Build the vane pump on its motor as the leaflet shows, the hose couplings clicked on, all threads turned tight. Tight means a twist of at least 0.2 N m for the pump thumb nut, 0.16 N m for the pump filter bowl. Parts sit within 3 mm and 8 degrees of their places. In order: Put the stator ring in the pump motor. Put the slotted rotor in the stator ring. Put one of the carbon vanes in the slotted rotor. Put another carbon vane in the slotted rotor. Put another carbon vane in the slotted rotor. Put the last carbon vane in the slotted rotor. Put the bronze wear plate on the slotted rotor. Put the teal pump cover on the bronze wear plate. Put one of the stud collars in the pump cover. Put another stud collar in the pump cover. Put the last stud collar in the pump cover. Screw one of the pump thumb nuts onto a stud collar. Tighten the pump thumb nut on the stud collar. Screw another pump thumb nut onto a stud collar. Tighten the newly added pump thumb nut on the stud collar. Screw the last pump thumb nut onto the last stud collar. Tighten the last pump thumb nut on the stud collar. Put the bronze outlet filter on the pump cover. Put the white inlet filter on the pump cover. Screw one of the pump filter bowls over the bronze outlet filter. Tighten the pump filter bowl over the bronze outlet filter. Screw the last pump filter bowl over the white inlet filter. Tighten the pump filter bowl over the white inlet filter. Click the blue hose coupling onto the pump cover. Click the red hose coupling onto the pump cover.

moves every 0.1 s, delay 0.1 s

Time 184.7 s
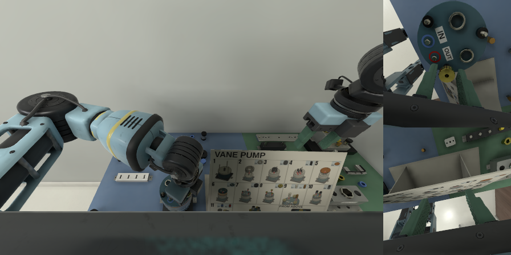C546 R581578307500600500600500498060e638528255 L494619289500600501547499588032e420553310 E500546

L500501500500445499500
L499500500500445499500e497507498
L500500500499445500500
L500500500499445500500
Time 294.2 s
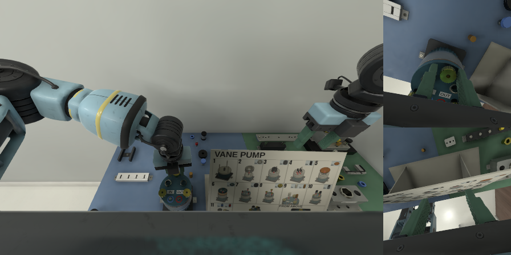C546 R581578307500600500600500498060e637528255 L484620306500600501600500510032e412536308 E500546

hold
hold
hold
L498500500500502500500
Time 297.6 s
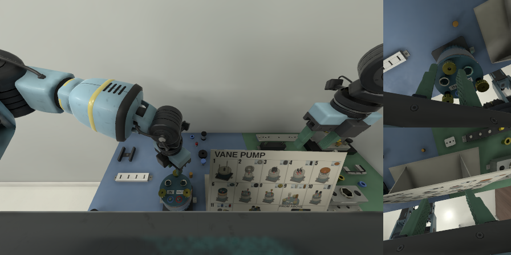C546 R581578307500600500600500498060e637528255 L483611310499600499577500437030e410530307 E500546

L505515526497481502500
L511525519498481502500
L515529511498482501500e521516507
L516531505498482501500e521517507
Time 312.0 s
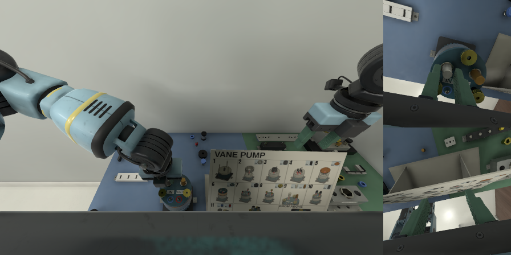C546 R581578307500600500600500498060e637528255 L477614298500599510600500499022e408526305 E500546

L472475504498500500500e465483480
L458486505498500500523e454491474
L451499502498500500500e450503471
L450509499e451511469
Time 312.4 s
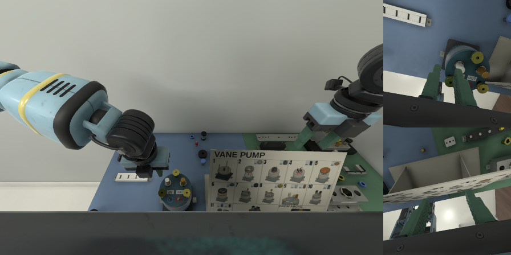C546 R581578307500600500600500498060e637528255 L464606300500600508600500499034e389522294 E500546

L451514496499500500500e454515466
L453517492498500500500
L454519489e458528460
L454521487498500501500e460536455
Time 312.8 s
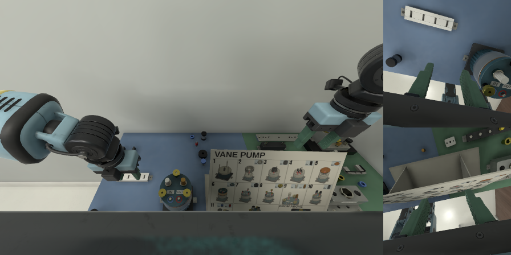C546 R581578307500600500600500498060e637528255 L443612298501600505600499499045e369532278 E500546

L455522485e465535450
L457522482499500501500e471531446
L459524479
L461525478499499500500
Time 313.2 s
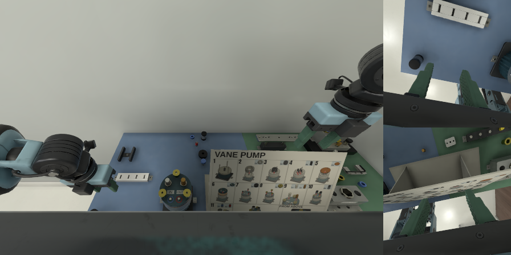C546 R581578307500600500600500498060e638528255 L424622291500600503600500498045e355545254 E500546

L464527476498499500500
L471529478498500501500
L481530485
L491523493
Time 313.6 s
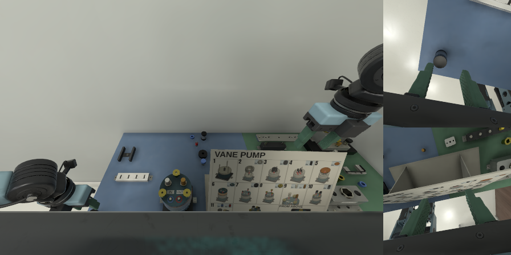C546 R581578307500600500600500498060e638528255 L410634281500600501600500499045e352550238 E500546

L497511497
hold
hold
hold
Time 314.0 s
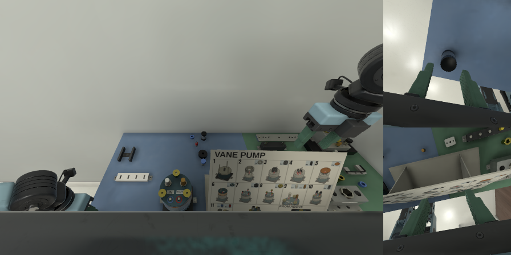C546 R581578307500600500600500498060e637528255 L408638280500600501600500499045e352551238 E500546

hold
L501500501
L501500502
hold
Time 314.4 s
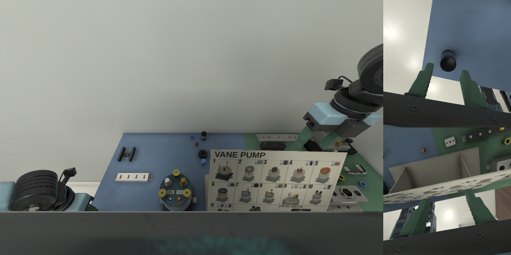C546 R581578307500600500600500498060e637528255 L408638280500600501600500499045e352550238 E500546

hold
hold
L501505500
L501511501499500500500
L500515501
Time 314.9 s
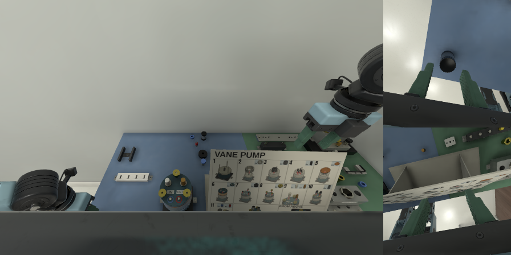C546 R581578307500600500600500498060e637528255 L409640281500600500600500499045e352551241 E500546

L500517501e502506509
L500513500e501507504
L500507499
hold
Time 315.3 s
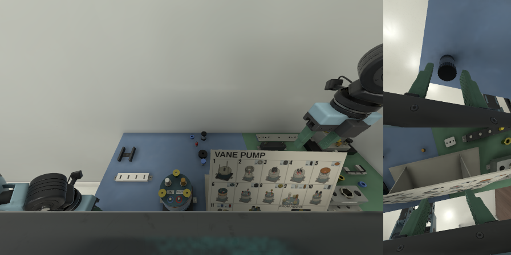C546 R581578307500600500600500498060e638528254 L409646281500600499600500499045e353553243 E500546

hold
L500500500500500500480
hold
hold
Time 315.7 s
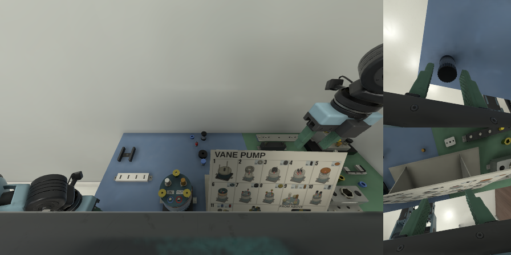C546 R581578307500600500600500498060e638528254 L409646281500600500600500499037e353553243 E500546

hold
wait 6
L501484500500498500500
L504467503500495500500
L514459509500490500500
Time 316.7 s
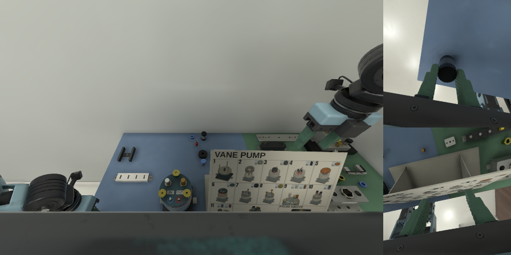C546 R581578307500600500600500498060e638528254 L409641281500600500600500501029e352551240 E500546

L525458515500486500500
L533461520500485500500
L537465521499485500500
L540468520499485499500
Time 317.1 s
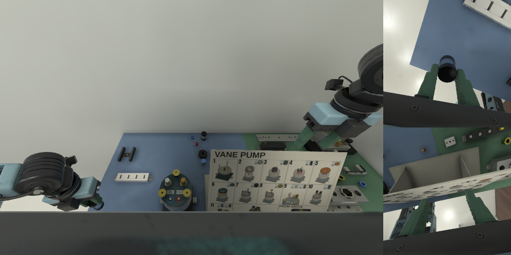C546 R581578307500600500600500498060e638528254 L420624288500600500598500522029e355549254 E500546

L542470518500484499500e522488552
L544472516500484500500e527486553
L546474515500485500500e532486551
L548475513500485499500e535486547
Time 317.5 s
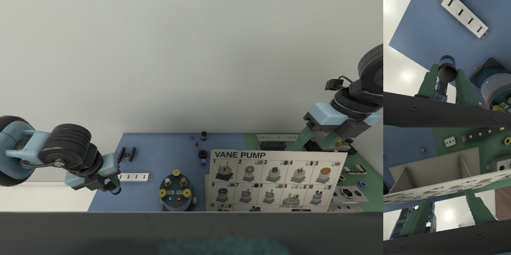C546 R581578307500600500600500498060e637528255 L439611295500600500590500544029e367543277 E500546

L548476511500484499500e538486544
L549478508500484500500e542486541
L550479506500484500500e545486537
L552481504500484499500e548486532
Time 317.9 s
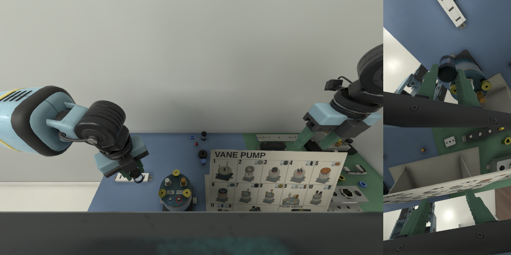C546 R581578307500600500600500498060e638528255 L458602299500600500579500561029e381539292 E500546

L552486502499485499500e550489529
L553492499500485500500
L550501496500485500500
L536515496500487499500
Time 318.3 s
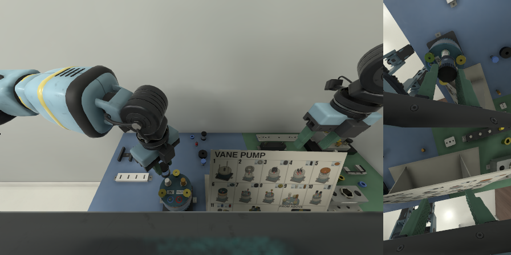C546 R581578307500600500600500498060e637528254 L483596299499600500560501580029e409534307 E500546

L519526497500491499500
L506520498
L501507499500499500500
hold
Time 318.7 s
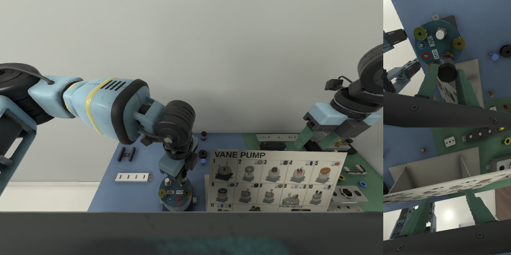C546 R581578307500600500600500498060e638528254 L491603298500600500551500586029e415538309 E500546

L500500500
hold
L500500501501500500500
L500501502
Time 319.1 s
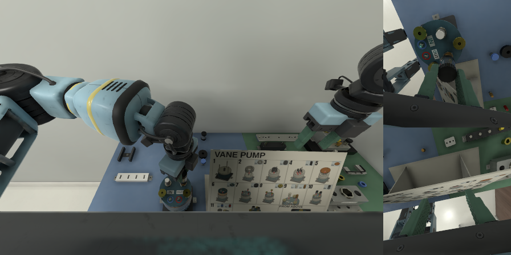C546 R581578307500600500600500498060e637528255 L491603298500600500551500586029e415538309 E500546

L500503501
L500505500
L500506500
L500506500
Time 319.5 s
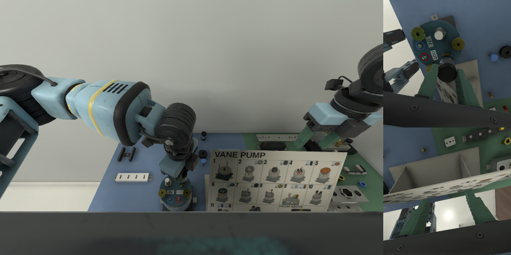C546 R581578307500600500600500498060e637528254 L491605298500600500551500586029e415539309 E500546

L500506500
L500505500
L500505500
L499506500
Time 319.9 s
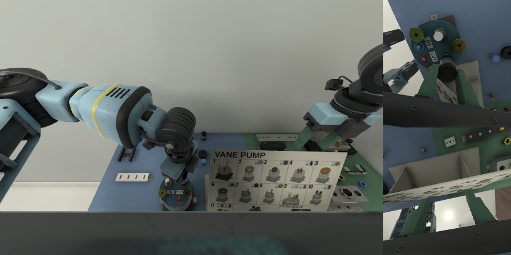C546 R581578307500600500600500498060e637528254 L491607298500600501551500586029e415540309 E500546

L499506500
L500506500
L501505500
L500505500
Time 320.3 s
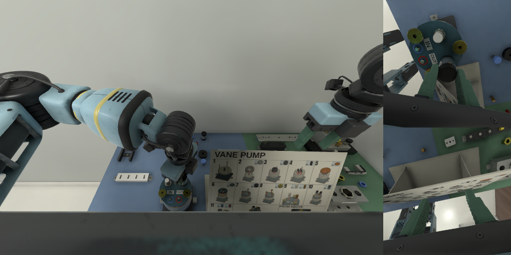C546 R581578307500600500600500498060e638528254 L491610298500600500551500586029e415542309 E500546

L500506500
L500505500
L500503500
hold
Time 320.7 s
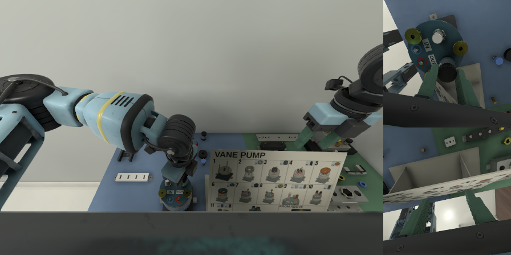C546 R581578307500600500600500498060e637528254 L491612298500600500551500586029e416543310 E500546

hold
L499501500500520501500e502496500
L499501500501540501500
L499501500501547500500
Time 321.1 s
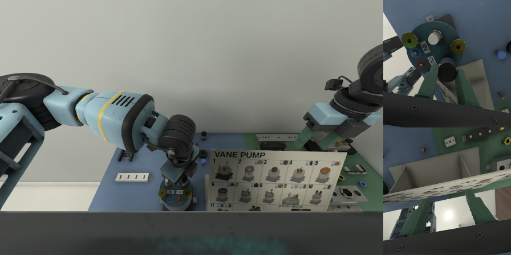C546 R581578307500600500600500498060e637528255 L491612298500600500567500574029e416543310 E500546

L500501500500548500500
L500501501500548500500e501497500
L500501501500548500500
L500501501501549500500
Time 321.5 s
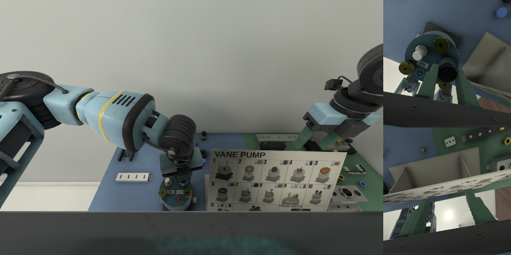C546 R581578307500600500600500498060e637528255 L491612298499600500599501511029e416542310 E500546

L500501501501549500500
L500501501500548500500e501497500
L500501501500548500500
L500501501500548500500
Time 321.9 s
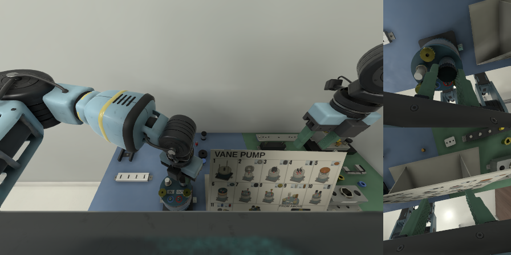C546 R581578307500600500600500498060e637528255 L491612298499600500581501442029e416541310 E500546

L500501501500548500500
L500501500500548499500e500497500
L500501500500545499510
L500501500500528500509
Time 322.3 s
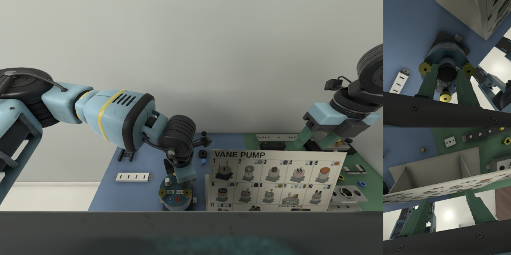C546 R581578307500600500600500498060e637528255 L491612298499600501515501401029e416540310 E500546

hold
L500501500500501500500
hold
hold
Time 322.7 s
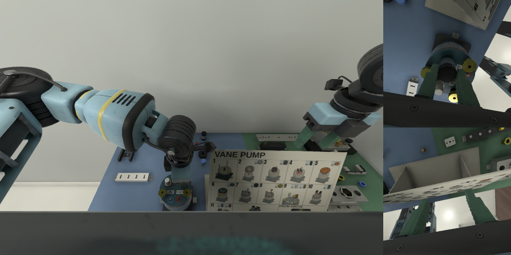C546 R581578307500600500600500498060e637528255 L491612298499600501506501400029e417540310 E500546

hold
hold
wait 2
L501500500500477500500
L500500500500454500500
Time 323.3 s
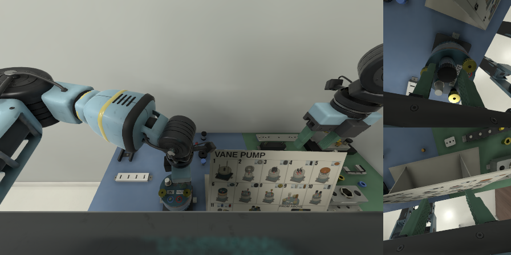C546 R581578307500600500600500498060e637528255 L491613298499600501511501401038e417540310 E500546

L500500500500446500500
L500500500500445500500
L500500500500444500500e500500500
L500500500500445500500
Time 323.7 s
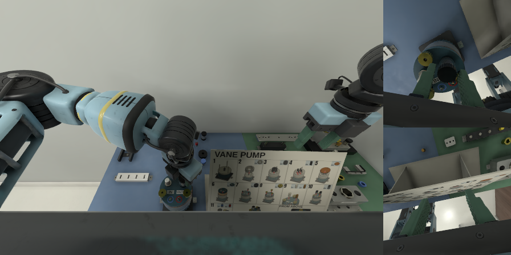C546 R581578307500600500600500498060e637528255 L491613298499600501586501449038e416541310 E500546

L500500500500445500500
L500501500500445500500
L500500501500445500500e499500500
L500500501500445499500
